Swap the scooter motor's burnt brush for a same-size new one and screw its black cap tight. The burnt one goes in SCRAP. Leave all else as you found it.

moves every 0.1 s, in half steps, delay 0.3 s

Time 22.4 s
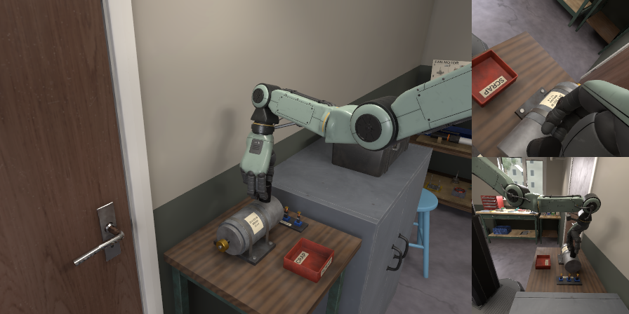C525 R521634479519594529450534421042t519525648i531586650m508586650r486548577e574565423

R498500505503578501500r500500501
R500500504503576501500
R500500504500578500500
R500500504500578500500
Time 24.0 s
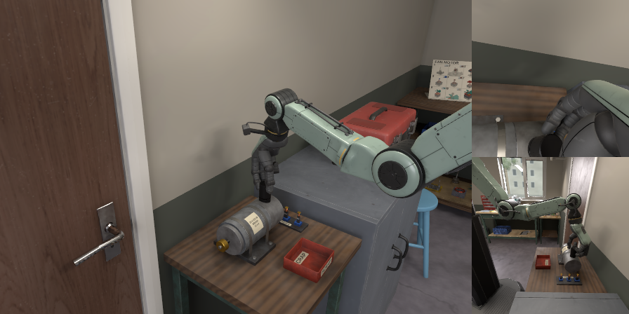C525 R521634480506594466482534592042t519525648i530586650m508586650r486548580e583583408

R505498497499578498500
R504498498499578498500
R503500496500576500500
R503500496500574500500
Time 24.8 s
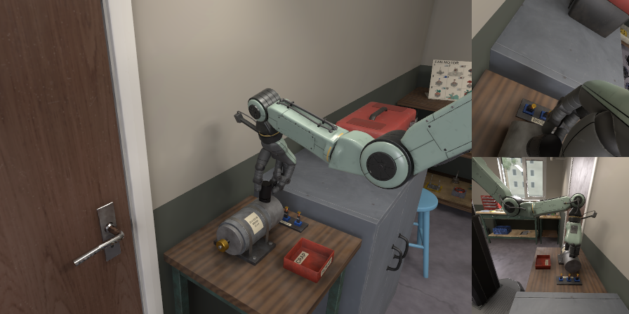C525 R522634480471594482579535551042t519525648i530586650m508586650r486548580e576578409

R500500496500574500500i500501500
R500500496500566500500t501503500i500497500m500496500
R499498498500552500500t501507500
R501498497500532500500t501505500i500496500m500496500
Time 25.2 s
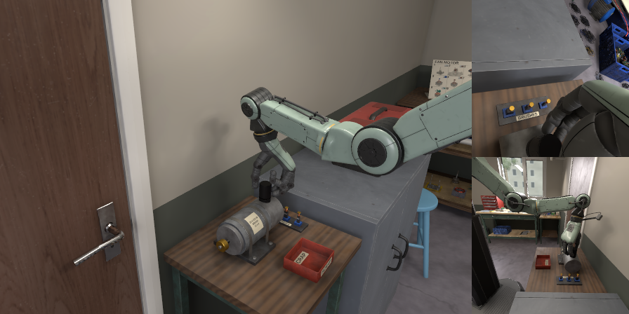C525 R522634480466594500594534500042t519525648i530586650m508586650r486548580e572573413

Rt500499500i500496500m500496500
Rm500496500
Rt500502500i500501500m501500500
R500500500t502516497i499496499m500496498r500500498
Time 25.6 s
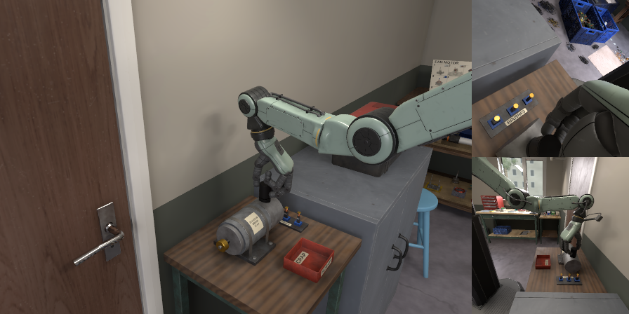C525 R522634480468594512589534469035t519528648i530583650m508582650r486548580e570569416

R499500503498486501500t503528493i499489497m500490496r500500496
R501500502498468501500t503532490i499485496m499486494
R502500504500448500500m499485494r500500496
R503500505500434500500t502531490i498485496m499484494r500500497
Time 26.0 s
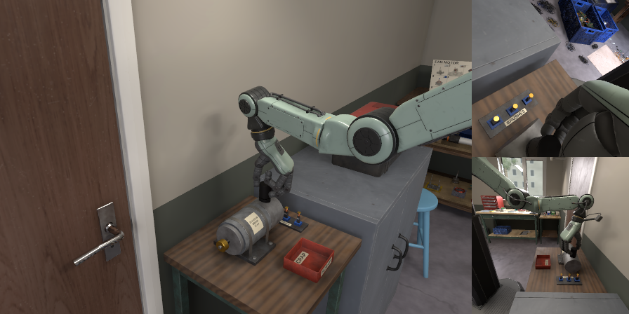C525 R522634480468594511589534470033t520530648i530581649m508581649r486549579e570569416

R501500506501428502500r500500497
R498500505501426502500t502530490r500501497
R498500505501424502500t502529491i498486496m500486495r500501497
R497500504501424502500t502528491i498487496m500487495r500501497
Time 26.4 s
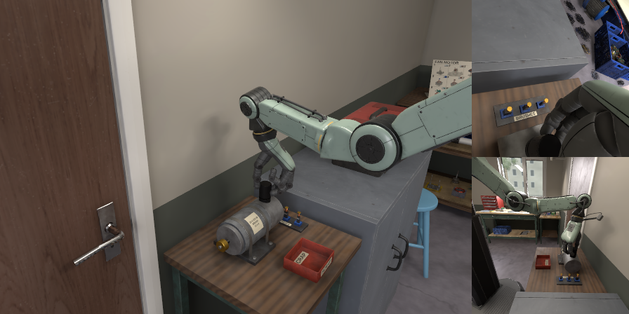C525 R522634480467594496594533509030t520531648i531580649m507580649r486549574e571572414

R495500504502426504500t502527492r500501497
R495500504499426503500t502526493i498487497
R495500503499424503500t502525493i498488497m501488496r500501498
R494500501499422503500t502524493r500501499
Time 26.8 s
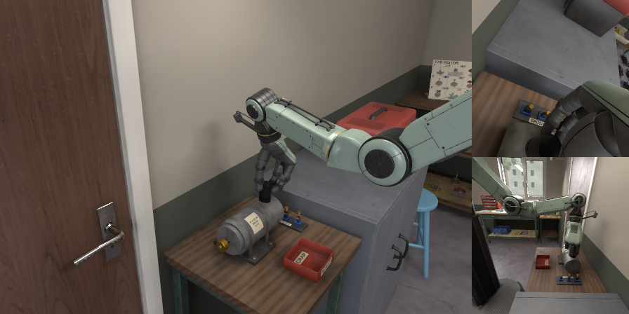C525 R522634480475594478573533560030t519531648i531581649m507580649r486550570e575577410

R494502501499422503500t502523493r500501499
R491502500499422503500i498488497
R492502497496424502500t501522494m500489496
R492502497496424502500
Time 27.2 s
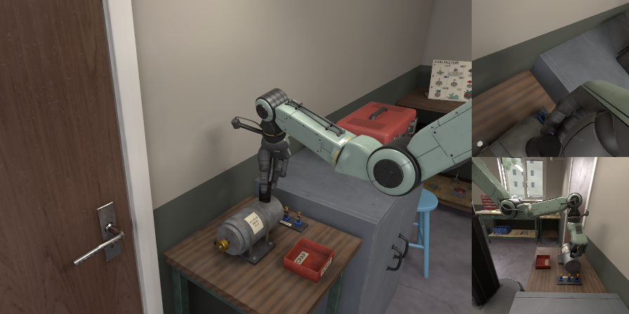C525 R522634481492594468527533590030t519531648i531581650m508580650r486551568e579582407

R491502495496424502500
R493502494496426502500
R494502492496426502500
R494502492496426502500i499489497
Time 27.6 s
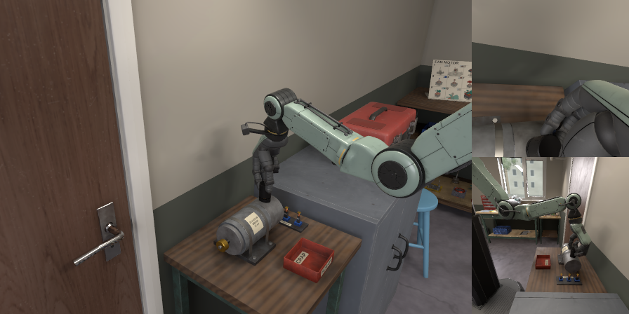C525 R522634481511594469472533590031t519531648i531581650m507580649r486552567e582583408

R496502491496426500500t503522494
R496502491497424499500
R497502488497422499500
R498500487496422497500
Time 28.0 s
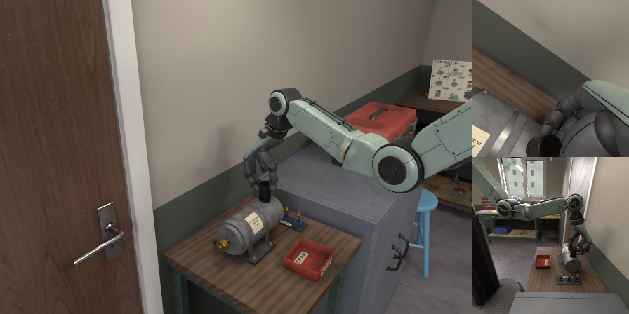C525 R521634481526594480427533560030t518531648i531581650m507580649r486552567e583582410

R499500489495422498500
R501502488495422498500
R501500488496422497500
R503500488498422496500
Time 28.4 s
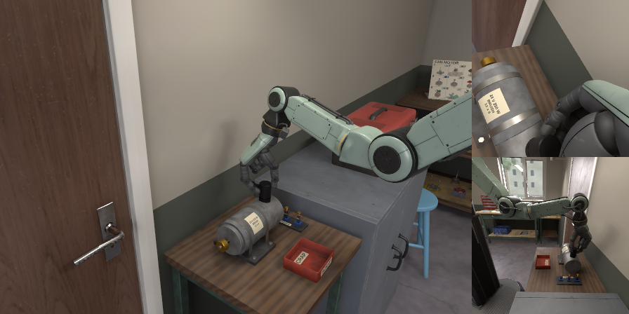C525 R521634481534594499406533509030t518531648i531580649m507580649r486552567e582578414

R504500489498420496500
R506500490498420496500
R506500490498418496500
R507500492497418495500
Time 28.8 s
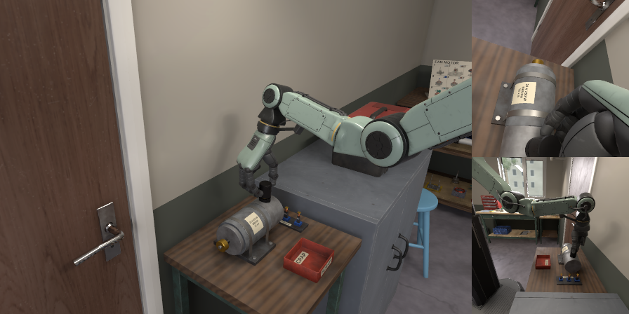C525 R521634480528594518418534454030t518531648i531580649m507580649r486552567e579572419

R507500492500418496500
R508500494500418496500
R509500496500424496500t502515497i498493499m500493498
R507500497501438497500t500504500i500499500m500499500
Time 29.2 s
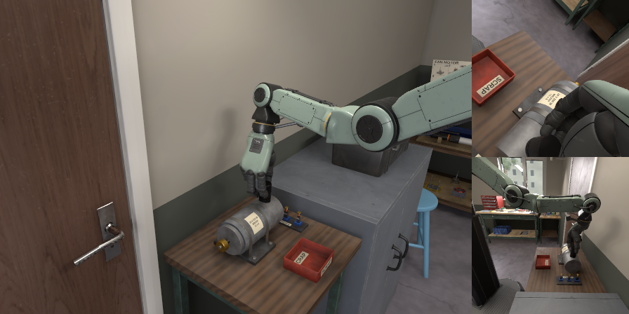C525 R521634480513594531461534414030t519531648i531580649m507580649r486552567e574565423

R505500497501456497500t499500500i500501500m500501500
R504500498501478497500t500500499m500502500
Rt500500499i500501500m500502500
Ri500502500m500502500
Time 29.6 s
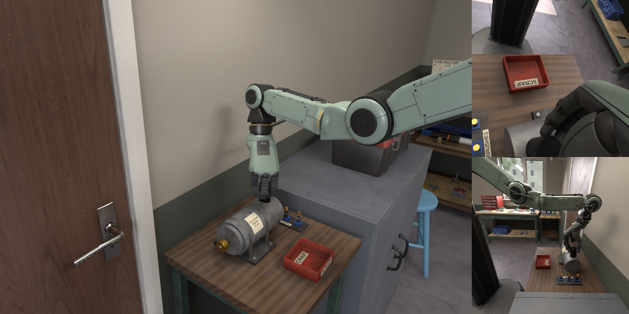C525 R521634479495594534510534406032t518529649i531580650m507579649r486552567e571562423

Rt500498500i500504500m500504500
R502500499500504500500t500497500m500504500
R500500500500520500500
R498498501500540500500
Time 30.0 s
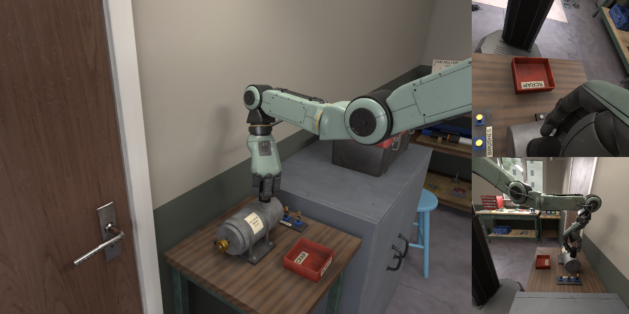C525 R521634479494594534516534407036t518527648i531582650m507582649r486552567e570562423

R496498502500560500500t501500500i500501500m500501500r500498505
R494500501500574500500t501501500m501501500r500497507
R494500501500580500500r500497508
R496500502501582502500i500501500r500499507
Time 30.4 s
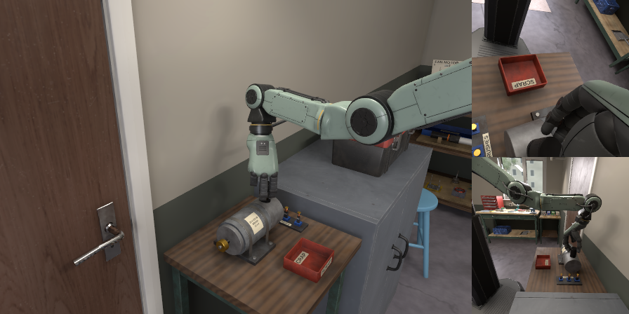C525 R521634479502594534495534406042t518524648i531585650m507585649r486551568e571562423

R497500504501580502500r500500505
R497500504500580500500
R497500504500580500500
R498500505501580502500r500500501
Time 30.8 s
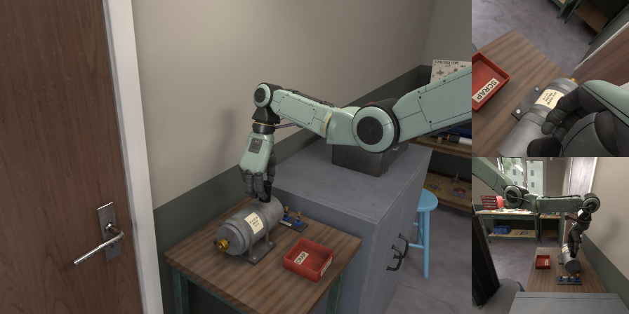C525 R521634479522594527441534427042t519525648i531586650m508586649r486548577e575566422

R498500505503578501500m500501500
R500500504500578500500
R500500504500578500500
R501500506500576500500
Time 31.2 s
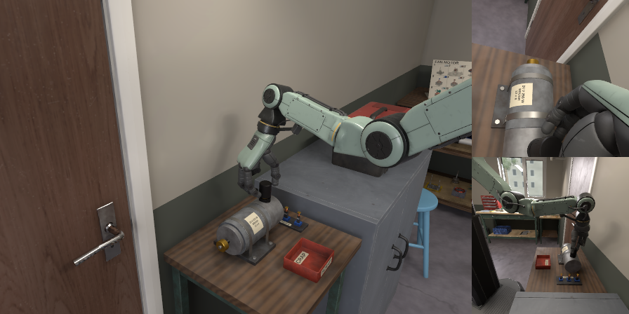C525 R521634480533594509410534475042t519525648i531587650m508586649r486548579e579572419

R502502504500576500500
R502500504502576499500
R502500504502576499500
R502498504500574500500
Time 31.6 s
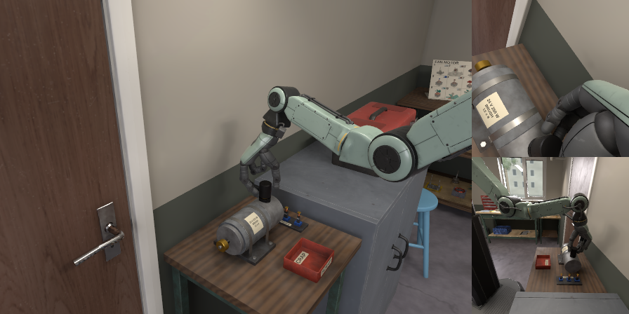C525 R521634480532594488411534530043t519525648i531587650m508587649r486548580e582578415

R503502501500574500500
R504500503502574499500
R505500502502574499500
R504500500500574500500
